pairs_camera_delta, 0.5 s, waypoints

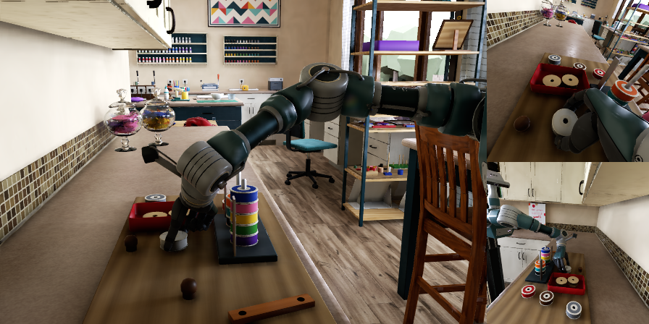R -139 152 852, -40 87 27, 17 -22 96, 52, tips 15 11 125, 24 77 125, 6 77 125, -10 40 66, -22 39 60. Base. Camera 366, 0 -98 -22

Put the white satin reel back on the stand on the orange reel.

position x=+0 y=-13 z=-3 grip=-17 thumb thumb_x=+1 thumb_y=+15 thumb_z=-2 index index_x=-1 index_y=-6 index_z=-1 middle middle_x=+0 middle_y=-6 middle_z=-2 ring ring_x=+0 ring_y=+0 ring_z=-6 little little_x=+2 little_y=+0 little_z=-5
